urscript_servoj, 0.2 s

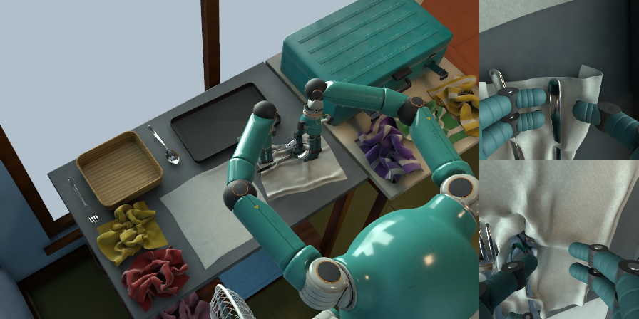R joints 104 46 -62 76 107 -94 -122, 530 -55 824, -32 28 -91, -94 1 34, 31, tips 0 -30 146, 12 18 147, -12 17 147. L joints 112 37 -73 64 -93 88 36, 624 57 792, 1 0 -100, 96 -27 1, 24, tips 0 21 132, 12 -20 133, -12 -20 132. Torso joints 351. Base. Camera -211 707 2466, 43 -29 -85, -53 -85 2
servoj([1.8188, 0.7997, -1.0828, 1.3308, 1.8690, -1.6334, -2.1345]) # right
rq_move(193) # right
set_thumb([0.000, -0.030, 0.146]) # right
set_index([0.012, 0.018, 0.147]) # right
set_middle([-0.012, 0.017, 0.147]) # right
servoj([1.9570, 0.6398, -1.2796, 1.1249, -1.6162, 1.5398, 0.6331]) # left
rq_move(207) # left
set_thumb([0.000, 0.021, 0.132]) # left
set_index([0.012, -0.020, 0.133]) # left
set_middle([-0.012, -0.020, 0.132]) # left
set_torso([0.351])
set_base([0.000, 0.000, 0.0000])

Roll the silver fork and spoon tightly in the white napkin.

servoj([1.8475, 0.8050, -1.0850, 1.3350, 1.8482, -1.6535, -2.1299]) # right
rq_move(203) # right
set_thumb([0.000, -0.027, 0.146]) # right
set_index([0.012, 0.015, 0.147]) # right
set_middle([-0.012, 0.015, 0.147]) # right
servoj([1.9842, 0.6416, -1.2615, 1.1084, -1.5820, 1.5845, 0.6475]) # left
rq_move(214) # left
set_thumb([0.000, 0.019, 0.130]) # left
set_index([0.012, -0.018, 0.131]) # left
set_middle([-0.012, -0.018, 0.131]) # left
set_base([0.000, 0.000, 0.0002])
